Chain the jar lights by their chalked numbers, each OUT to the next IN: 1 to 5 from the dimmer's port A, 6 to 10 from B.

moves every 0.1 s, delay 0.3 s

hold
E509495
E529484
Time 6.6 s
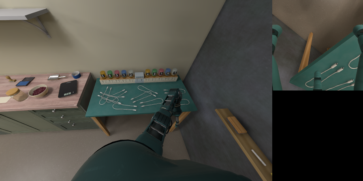C549 R575682339500600500469500595148t500416653i573542653m427542653e533616301 E482550

E548474
E552472
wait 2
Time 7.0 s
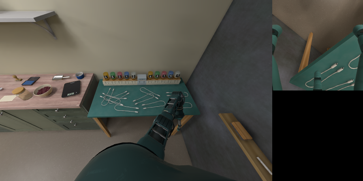C545 R587683329500600500481500598148t500416653i573542653m427542653e541617296 E489546

hold
hold
hold
hold
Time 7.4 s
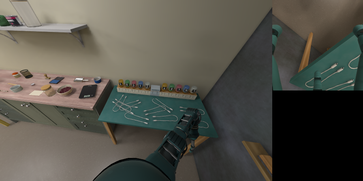C542 R595683319500600500490500599148t500416653i573542653m427542653e547618291 E494543

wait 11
R498501502501501500500
R495505507504502499500
R491509513507503497500
R485512518510505497500
R480514524513507496500
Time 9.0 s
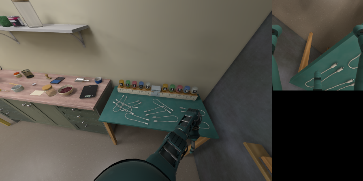C542 R595684321501600502492498600148t500416653i573542653m427542653e546619291 E494543

R475515527515509497500
R469515529518511497500
R463513530520513499500
R456509528522514501500
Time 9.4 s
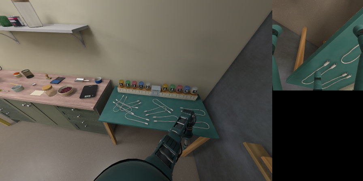C542 R587690330507598519500481598148t500416653i573542653m427542653e539626288 E494543

R452504525522515503500
R447500520522516506500
R443495515521517509500
R440490508520517512500
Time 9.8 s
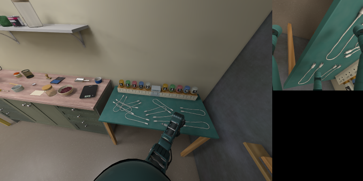C542 R570693343513588545520453586148t500416653i573542653m427542653e526637279 E494543

R439486502518516515500
R439483495516515517500
R440480489513513519500
R443478485510511519500
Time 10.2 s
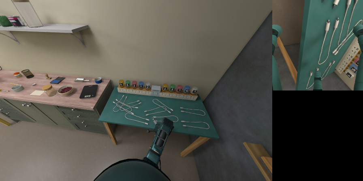C542 R545689348515575564547437562148t500416653i573542653m427542653e512645265 E494543

R448478483508509519500
R453479481506507518500
R460480481504506516500
R467483483503504514500
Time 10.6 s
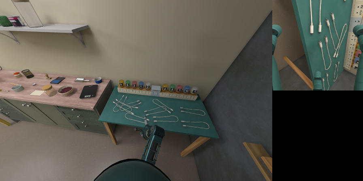C542 R521680342508568573572445543148t500416653i573542653m427542653e503648250 E494543

R475487487502502511500
R484491491501501507500
R492495495500501504500
hold
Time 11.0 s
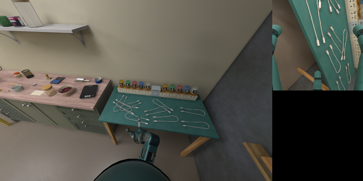C542 R506673335499565576585460535148t500416653i573542653m427542653e498648240 E494543

hold
hold
R500500500 B502500501
B509500505
B520500512
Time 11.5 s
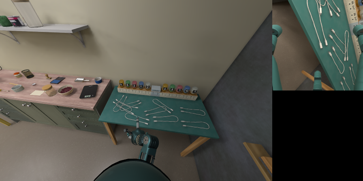C542 R505672334498565576586462534148t500416653i573542653m427542653e497648238 E494543

B533501520
B545501527
B555502531
R498502503 B561502534
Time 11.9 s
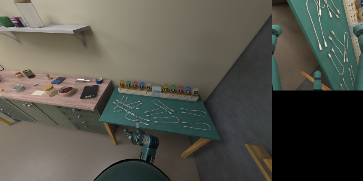C542 R504671335498565576586462534148t500416653i573542653m427542653e497648242 E494543

B565502537
R499500500 B567502538
B568503540
B565502538
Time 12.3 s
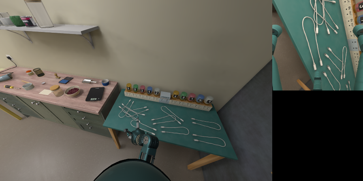C542 R504672334498565576586462534148t500416653i573542653m427542653e497648241 E494543

B559502533
B551502529
B542501525
B531501516
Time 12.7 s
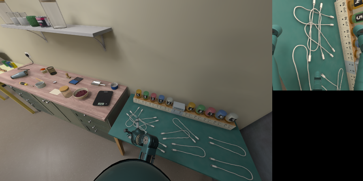C543 R504672334498565576586462534148t500416653i573542653m427542653e497648237 E494543

R501498497 B519501510
hold
R501499497
hold
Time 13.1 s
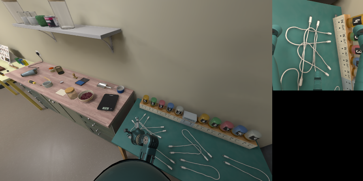C543 R504672334498565576586462534148t500416653i573542653m427542653e498648238 E494543

hold
hold
hold
hold
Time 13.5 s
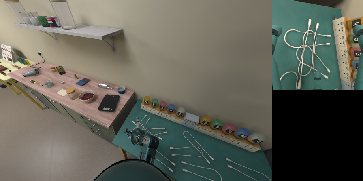C542 R504672334498565576586462534148t500416653i573542653m427542653e497648239 E494543

hold
hold
B500500500 E497500
E478500
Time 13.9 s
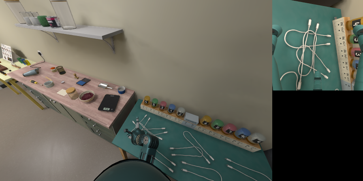C542 R505672334498565576586462534148t500416653i573542653m427542653e498648238 E494543

E453500
E434500
E435500
hold
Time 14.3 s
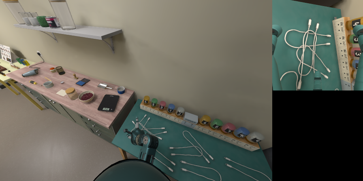C542 R500672334495565576585462538148t500416653i573542653m427542653e497648238 E492543

hold
hold
hold
hold
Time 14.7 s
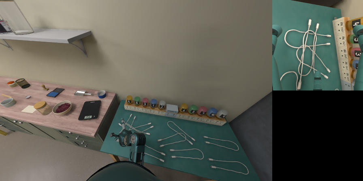C542 R476672331477565572573462557148t500416653i573542653m427542653e496648237 E478543

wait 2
R500501500
R500507500e500507500
R500515500e500515500
R500522500e500521500
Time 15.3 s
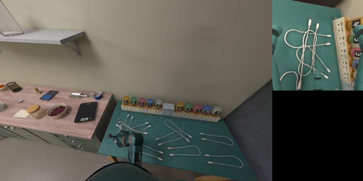C542 R475672331476565572572462558148t500416653i573542653m427542653e496648237 E477543

R500524500e500522499
R500523500e500522500
R500517500e500521501
hold
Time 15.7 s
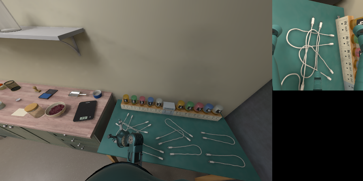C542 R475673331476565572572462558148t500416653i573542653m427542653e496648236 E477543

hold
hold
hold
hold
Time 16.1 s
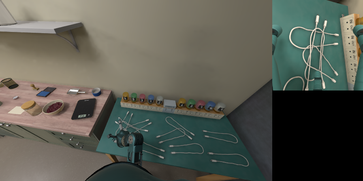C542 R475671331476565572572462558148t500416653i573542653m427542653e496648237 E477543

R501503507499503500500t500505500i496498500m504498500
R501505516498506500500t500511500i491495500m509495500
R502507527497509500500t500511500i490494500m510494500
R502509536496512500500t500509500i491495500m509495500
R503512543494516500500t500506500i491495500m509495500
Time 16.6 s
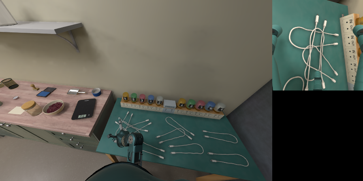C542 R475673332478566572574463556145t500419653i570540653m430540653e496648239 E477543

R503512548494518501500t500505500i491495500m509495500
R503512549494519501500t500505500i491495500m509495500
R502512548494519500500t500507500i491495500m509495500
R502512546494519500500t500508500i490494500m510494500
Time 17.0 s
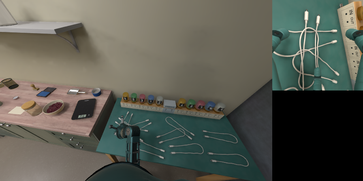C542 R476677348492571570583466544118t500431653i558533653m442533653e496648254 E477543

R502511542494518500500t500508500i490494500m510494500
R503511534494516500500t500508500i490494499m510494499
R503510526495513500500t500508500i490494494m510494494
R502508516497509500500t500508500i490494489m510494489
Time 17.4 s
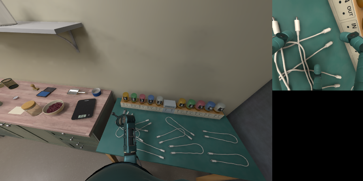C542 R478682367510577563593470522095t500440653i546527653m454527653e494644272 E477543

R501506509498507500500t500509500i489494486m511494486
R500503504t500512494i490494490m510494490
Rt500512489i491495494m509495494
Rt500511486i492495498m508495498
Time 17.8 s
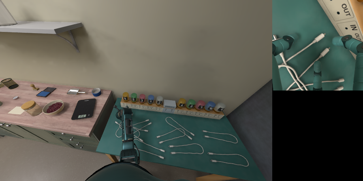C542 R479686377521581555595470508067t500450653i532519644m468519644e492640281 E477543

Rt500511489i495497499m505497499
Rt500509494i495497500m505497500
Rt500507498i496498500m504498500
Rt500505500
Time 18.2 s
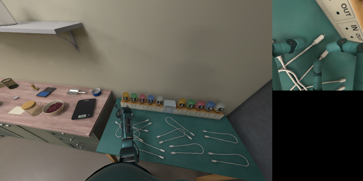C542 R479687378522581555595470506039t500466640i521512637m479512637e492640282 E477543

Rt500505500
Rt500506500
R501502502t500504498i495497497m505497497
R502506508500502500500t500502500i499500500m501500500
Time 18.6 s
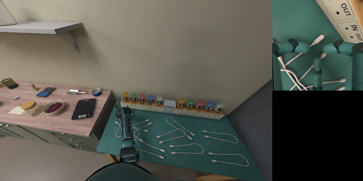C542 R479687378522581555595470506027t500475637i517510636m483510636e492640282 E477543

R503510513500503500500t500503499i496498498m504498498
R502512514500503500500t500501501i502501501m498501501
R502512511500503500500
R501510506
